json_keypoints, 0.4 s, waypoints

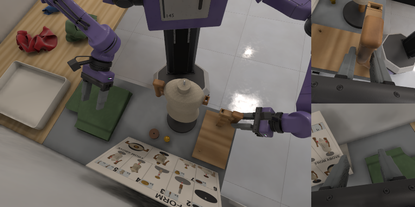R 532 -327 1038, 67 -37 -65, -49 -87 0, 58. L 556 195 872, -23 -72 -66, -95 31 0, 30. Base. Camera 757 -38 1559, -38 -12 -92, -3 99 -12
{"right": {"points": [452.4, -281.8, 1115.2, 551.2, -292.9, 1037.7, 513.2, -360.5, 1037.7]}, "left": {"points": [583.6, 280.9, 950.6, 532.4, 202.3, 871.8, 580.0, 187.0, 871.9]}, "base": [0.0, 0.0, 0.000]}

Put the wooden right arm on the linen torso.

{"right": {"points": [452.3, -281.0, 1115.2, 550.8, -292.6, 1037.6, 513.3, -359.3, 1037.6]}, "left": {"points": [582.9, 280.6, 955.6, 546.8, 197.7, 876.1, 565.9, 191.7, 876.2]}, "base": [-0.8, 0.0, 0.000]}
